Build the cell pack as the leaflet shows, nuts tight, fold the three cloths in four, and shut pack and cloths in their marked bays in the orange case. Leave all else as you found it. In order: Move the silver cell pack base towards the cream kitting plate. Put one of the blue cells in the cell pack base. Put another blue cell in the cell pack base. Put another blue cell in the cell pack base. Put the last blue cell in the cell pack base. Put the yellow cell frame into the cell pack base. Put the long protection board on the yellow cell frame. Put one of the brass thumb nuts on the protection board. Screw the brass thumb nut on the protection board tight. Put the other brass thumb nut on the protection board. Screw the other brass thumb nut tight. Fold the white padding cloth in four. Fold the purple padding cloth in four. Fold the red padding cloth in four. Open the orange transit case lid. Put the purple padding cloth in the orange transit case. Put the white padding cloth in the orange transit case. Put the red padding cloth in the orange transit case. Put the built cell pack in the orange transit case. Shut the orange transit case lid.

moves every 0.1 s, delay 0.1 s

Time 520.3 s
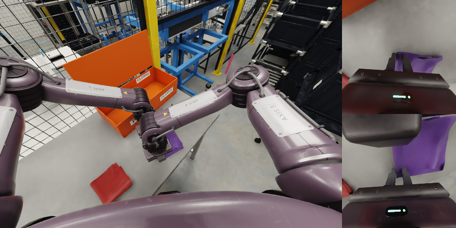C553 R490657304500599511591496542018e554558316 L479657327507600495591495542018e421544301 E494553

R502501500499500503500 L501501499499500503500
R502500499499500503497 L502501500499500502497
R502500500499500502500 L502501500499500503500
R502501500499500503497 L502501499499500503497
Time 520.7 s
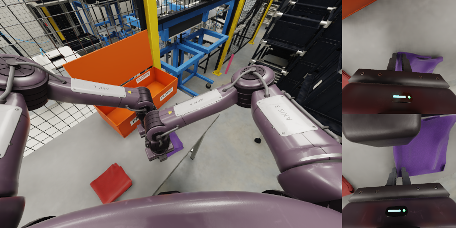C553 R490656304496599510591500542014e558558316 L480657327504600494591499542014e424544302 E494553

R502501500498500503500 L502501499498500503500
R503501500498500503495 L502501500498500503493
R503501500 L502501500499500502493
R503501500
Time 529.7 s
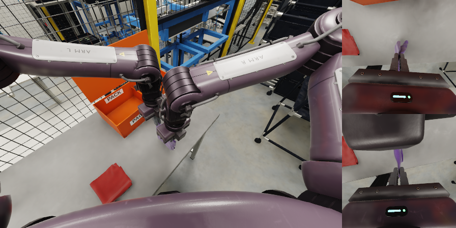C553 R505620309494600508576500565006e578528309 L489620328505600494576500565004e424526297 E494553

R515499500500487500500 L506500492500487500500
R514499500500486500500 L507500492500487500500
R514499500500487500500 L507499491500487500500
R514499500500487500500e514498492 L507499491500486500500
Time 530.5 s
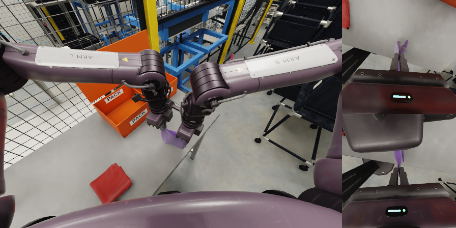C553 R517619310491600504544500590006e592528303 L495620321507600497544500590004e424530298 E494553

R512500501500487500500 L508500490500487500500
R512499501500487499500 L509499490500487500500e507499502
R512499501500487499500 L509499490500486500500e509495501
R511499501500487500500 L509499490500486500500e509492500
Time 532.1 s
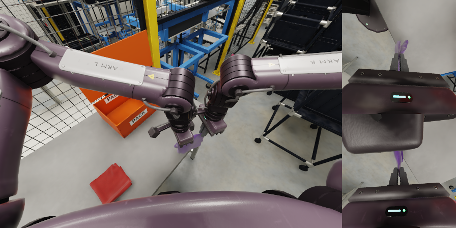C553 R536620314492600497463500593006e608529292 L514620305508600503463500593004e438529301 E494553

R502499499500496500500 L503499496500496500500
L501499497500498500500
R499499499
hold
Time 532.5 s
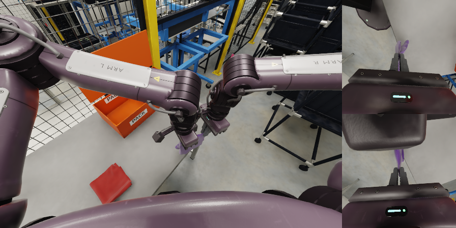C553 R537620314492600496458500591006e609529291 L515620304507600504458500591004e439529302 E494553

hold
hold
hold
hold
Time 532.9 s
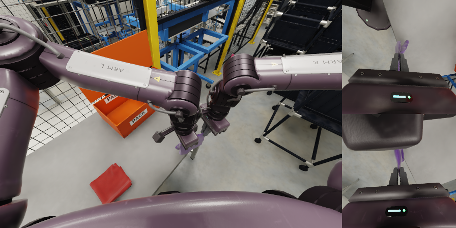C553 R537620315492600496458500591006e609529291 L515620304508600504458500591004e440529302 E494553

R498499498 L498499499
hold
R498499499500499500500
hold
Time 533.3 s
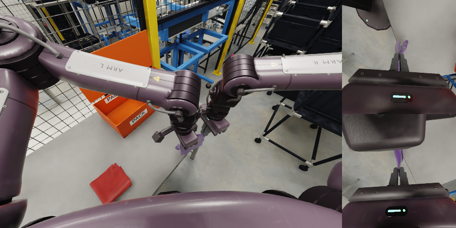C553 R537620314492600496458500591006e608529291 L515620304508600504458500591004e439529302 E494553

hold
hold
B502499501
B507495507
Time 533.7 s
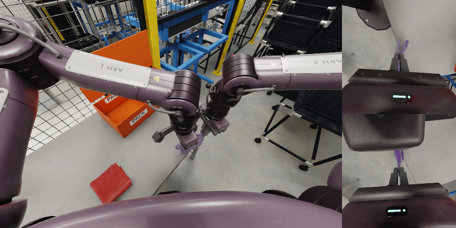C553 R537620315492600496457500590006e608529292 L515620304507600504458500591004e439529302 E494553

B514490515
B523484523
B530479530
B537475536
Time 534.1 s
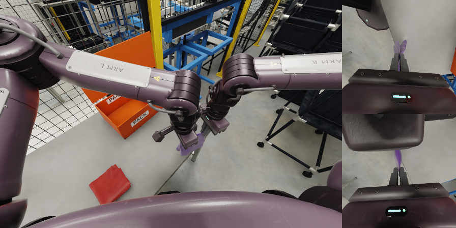C553 R537620316492600497457500590006e609529293 L515620305508600504458500591004e440529303 E494553

B542473541
B545470545
B547469548
B549468549
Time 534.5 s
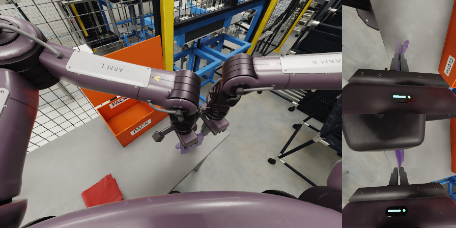C553 R537620315492600496457500590006e608529292 L515620305507600504458500591004e439529302 E494553

B549469548
B547470546
B543472543
L498499497 B538474538
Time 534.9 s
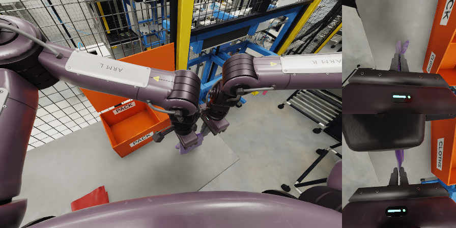C553 R537620315492600496457500590006e608529291 L515620304507600504458500591004e439529301 E494553

B531479532
B525483526
B518488518
B510493510
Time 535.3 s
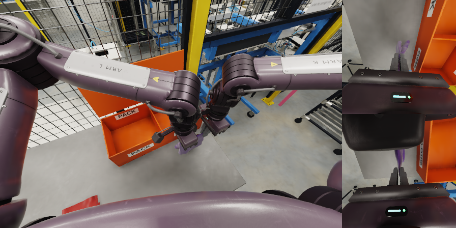C553 R537620314492600496457500590006e608528292 L515620304507600504458500591004e439529301 E494553

hold
hold
hold
hold
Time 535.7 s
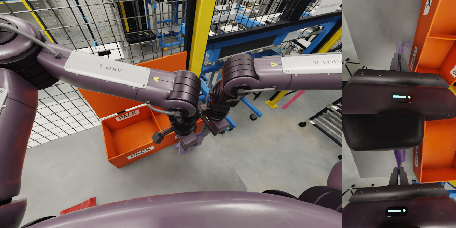C553 R537620314492600496457500590006e608529291 L515620304508600504458500591004e439529302 E494553

hold
hold
hold
hold
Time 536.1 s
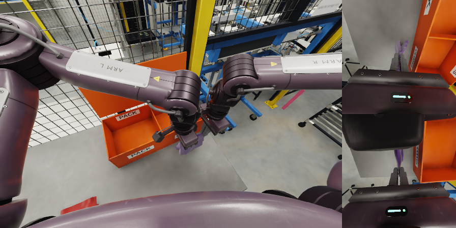C553 R537620315492600496457500590006e608529291 L515620304507600504458500591004e439529301 E494553

hold
hold
hold
hold
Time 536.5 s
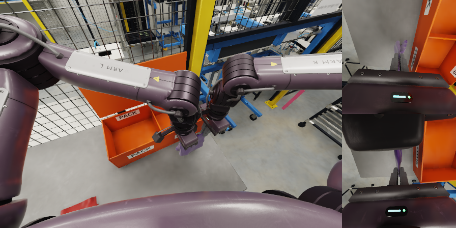C553 R537620315492600496457500590006e608529292 L515620304508600504458500591004e439529302 E494553

hold
hold
hold
hold
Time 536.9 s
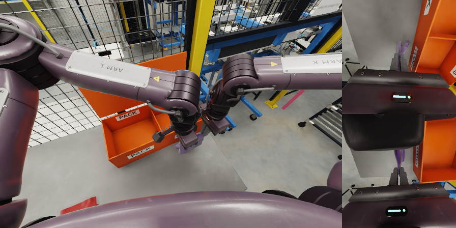C553 R537620315492600496457500590006e608529291 L515620304507600504458500591004e439529301 E494553

hold
hold
hold
hold
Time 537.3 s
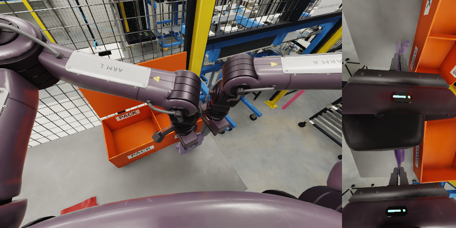C553 R537620315492600496457500590006e608529292 L515620304507600504458500591004e439529302 E494553

hold
hold
hold
hold
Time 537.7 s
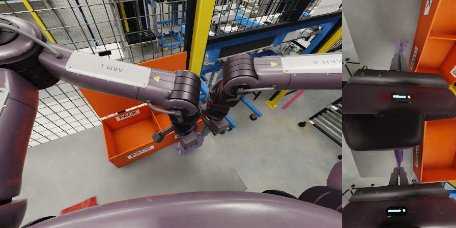C553 R537620315492600496457500590006e608529292 L515620304507600504458500591004e439529302 E494553

hold
L499499499
R498498500 L498498500
R497497502 L497498502
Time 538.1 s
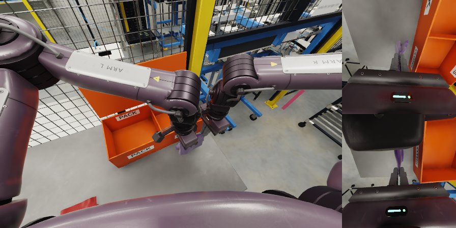C553 R537620315492600496457500590006e608529292 L515620304507600504458500591004e439529302 E494553

R496496506 L496497506
R494495509 L494495509
R493494512 L493494512
R492494513 L492494514
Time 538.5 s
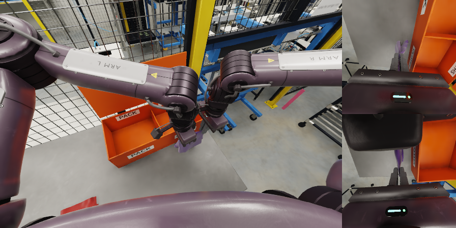C553 R536618318492600496457500590006e606528293 L513619307507600504458500591004e438528301 E494553

R492494513 L492493514
R492494513 L492493513
R493495513 L492495513500499499500
R492497513500500499500 L492497513
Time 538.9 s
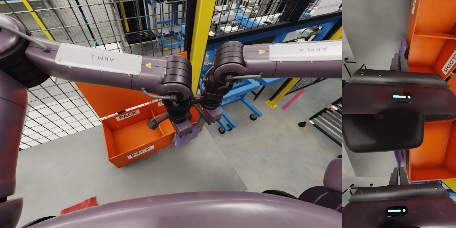C553 R533616324492600496457500590006e602526296 L511616314508600504458500591004e435527300 E494553

R492499514499500499500 L492500513499500499500
R492501514499500499500 L491501514
R492502513499500499500 L492502514499499499500
R492503513498500499500e483498510 L493503513498499499500
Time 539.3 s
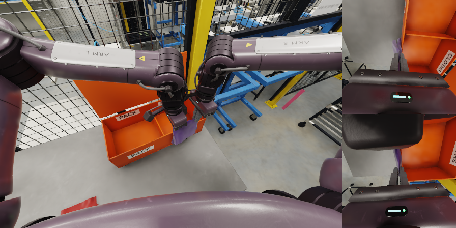C553 R530616330493600495457502590006e597526300 L507616320509600502457502590004e432528300 E494553

R493504513 L493504512498500499500
R493504512499500499500 L493505512
R494507509 L493508510499500499500
R495510508499500500500 L494510509e501504501
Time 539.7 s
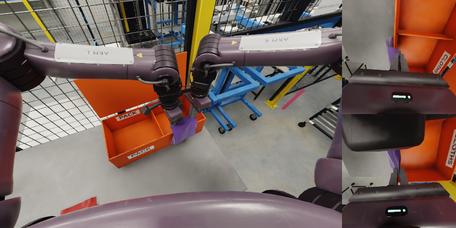C553 R526618337495600492457505590006e589526304 L504619327510599499457505590004e430530300 E494553

R495512507499500500500 L495512507499500500500
R495513507499500499500 L496513506499500499500
R496514506499500499500 L496514506499499499500
R496514506 L496514506
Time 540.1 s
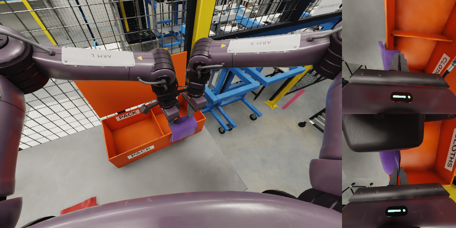C553 R525623340495599490457507590006e585528307 L503623330511599498457507590004e431532301 E494553

R497514505 L496513505499500500500
R497513505500500500500 L496513505
R497513504 L497514504
R497514504 L497514504
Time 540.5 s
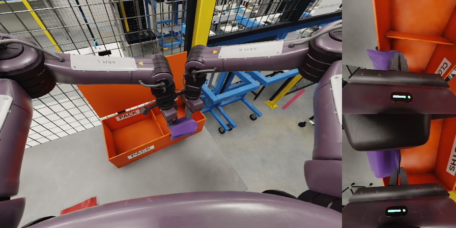C553 R523630344496599489457508590006e581533310 L501630333511599496457509590004e432536302 E494553

R497514503 L497514504
R497513504500500500500e488505505 L497513503
R497512503e487505505 L498511503
R498509502 L498510502500500499500
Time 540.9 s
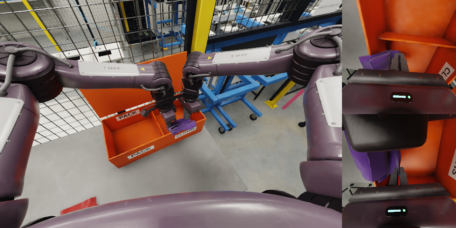C553 R522636346496599489457508590005e579535311 L500636335511599496457508590004e432539303 E494553

R499506501 L498507501
R499504500 L498504501
R499502499
hold
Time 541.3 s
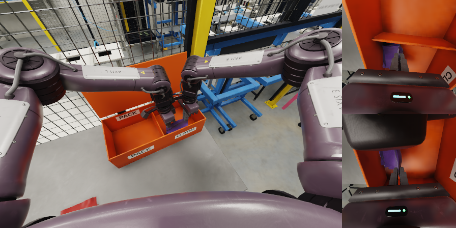C553 R522640347496599489457508590005e577537312 L500640337512599496457509590004e433541303 E494553

hold
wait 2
R499500500 L499500500
R498501502 L498501501
R497503504 L497503503501500501500
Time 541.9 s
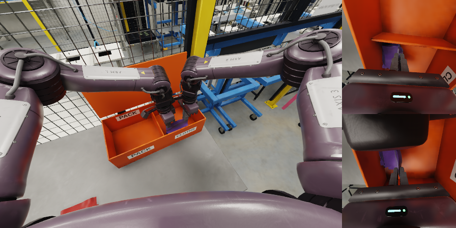C553 R522640347496599489457508590005e577537312 L499640337512599496457509590004e433542303 E494553

R497504506501500500500 L496504506
R496505507 L495505509501500500500
R494506509502500501500 L494506509502500500500
R494507509 L494507509
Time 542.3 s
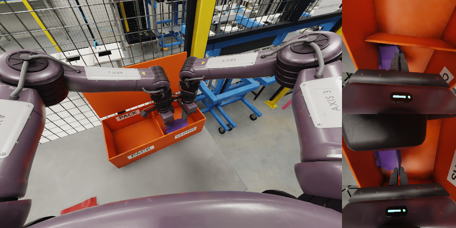C553 R520642351495599490457507590005e573539313 L498643340511599497457507590004e433543303 E494553

R495506509502500501500 L494507509502500501500
R495506509 L495507509
R495507508502500500500 L496507508502499501500e506501501
R495507508502500501500 L495507508502499501500e506501501
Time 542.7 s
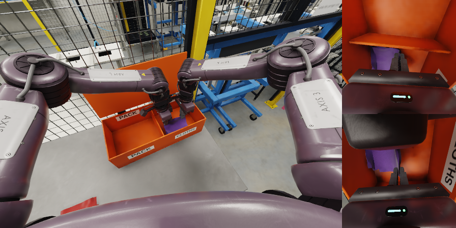C553 R518645355494599492457505590005e571541314 L496646344510599499458505590004e434544304 E494553

R495506508502500501500 L495506508502500501500e504504501
R496507508502500501500 L495507508
R496507507 L496507507502500500500
R496506506502500500500 L496506506502500500500
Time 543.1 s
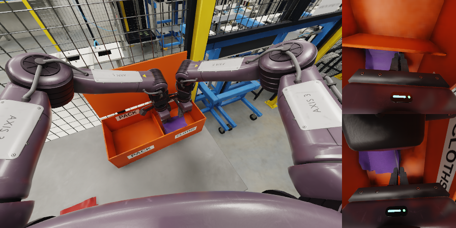C553 R516648359493600494457502590006e568544315 L494648349509600502457502590004e436545304 E494553

R496505504502500500500 L496505505
R498503503 L498503503501500501500
R499501502 L498501501
L499500500
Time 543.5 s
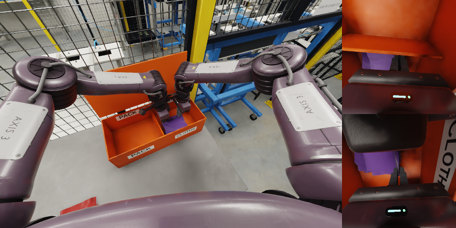C553 R515651361493600496457500590006e566546315 L493651351508600504457500590004e437546304 E494553

hold
hold
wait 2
R500500498
L500500498
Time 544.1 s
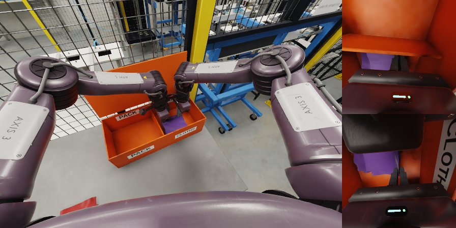C553 R515651362493600496457500590006e565546315 L492651352508600504457500590004e437546304 E494553

R501500496 L501501496
R502500495 L501501495
R502501496 L501501495
R501501496 L501501496
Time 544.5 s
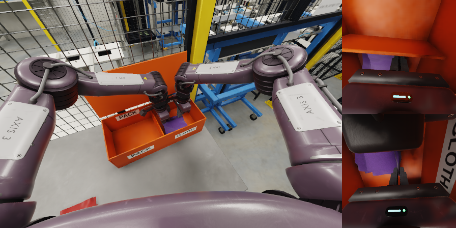C553 R515651361493600496457500590006e566546315 L493652350508600504457500590004e437547304 E494553

R501501496 L501500497
R501500497 L500500497
hold
hold
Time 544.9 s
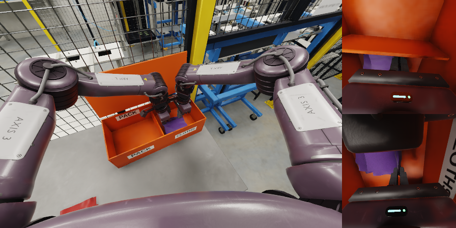C553 R515652360493600496457500590006e567546315 L493652350508600504457500590004e437547304 E494553

hold
hold
hold
hold
L500499499
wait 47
R500499498500500500503 L499499499500500500510
L499499499500500500504
R499499499500500500509 L499499499500500500510
R499499500
hold
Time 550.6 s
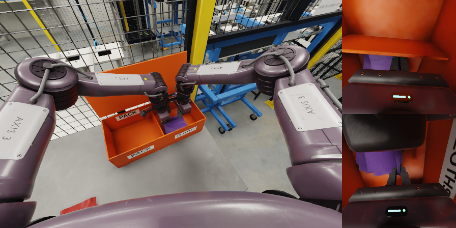C553 R515652360493600496457500590015e567546315 L493652350508600504458500591006e437547304 E494553

hold
R500498498500500500506 L500498499500500500506
R500497499 L500497499
R500496500501500501500 L499496500501500500503
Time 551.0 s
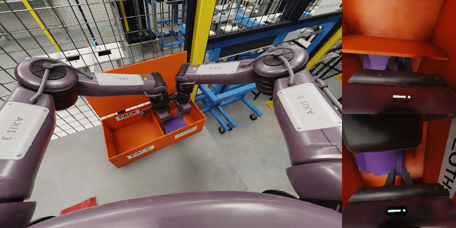C553 R515652360493600496457500590021e567546315 L493652350508600504457500590020e437547304 E494553

R499494500 L499494500
R499491499502500500504 L499491499502500500500
R499488499502500500500 L499488499502500501500
R500485498501500501500e502491499 L500485499
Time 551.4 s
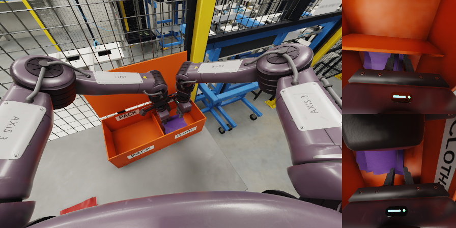C553 R515649360492600498457498590025e568545314 L493649350508600505457498590023e436545304 E494553

R501481498501500501500 L501481497501500500500
R501478497 L501478496501500500504
R501476495 L500476496
R502473495500500500503 L501474496
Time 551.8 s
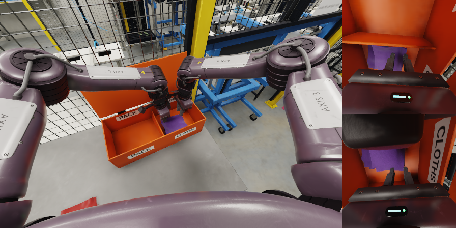C553 R515642360491600499457496590025e571540313 L493642350507600507457497590023e434541303 E494553

R502472495 L501472495500500501500
R503472494500500499500 L501471493e502484497
R506471494501500498500 L500470491499500501500e501482496
R506469494 L499469490e502483496
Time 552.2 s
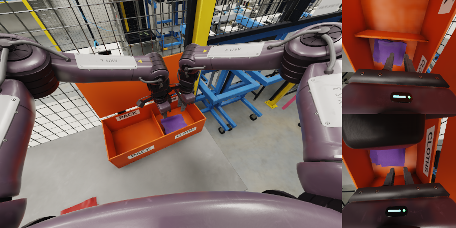C553 R517630358491600500457496590025e575534311 L494630348506600507457496590027e433534302 E494553

R507468493501500498500 L499469490499499502500
R507469493 L499469489
R507471493500500498500e501483493 L499472490499500502500
R506476494 L499476492e505483494
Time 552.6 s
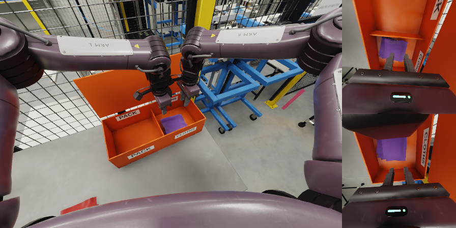C553 R520617356493600501457496590028e579526308 L494617344504600506457496590027e432526299 E494553

R503483496500500499500 L500483493499500501500e506485495
R502490497 L500490495e506490497
R501495498500500499500 L499496497e504495499
L499498499
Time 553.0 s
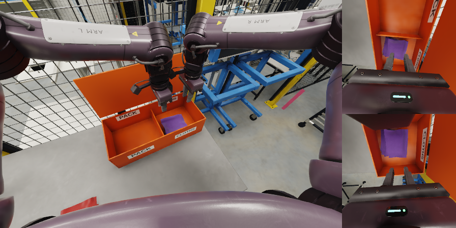C553 R522609355495600502457496590028e580521306 L494609342502600505457496590027e433519297 E494553

hold
hold
B499501500
B497503499
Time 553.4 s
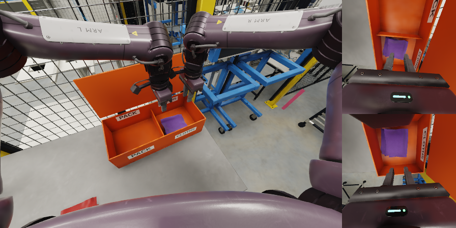C553 R522609355496600502457497590028e580521306 L494609341502600505457497590027e433519296 E494553

B493508497
B488514496
B484519495
B479524493
